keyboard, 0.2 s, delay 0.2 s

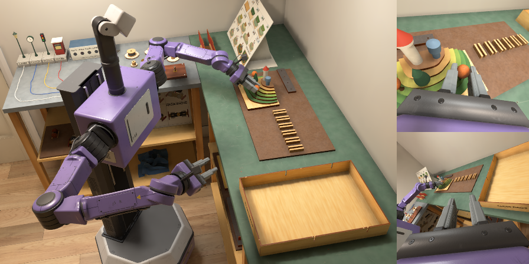R -23 938 877, 63 30 71, 59 40 -70, 30. L 201 1115 1535, 77 56 -31, -37 0 -93, 25. Base. Camera 2053, -4 67 74, 100 6 0

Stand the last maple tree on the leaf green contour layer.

L> f3 x6
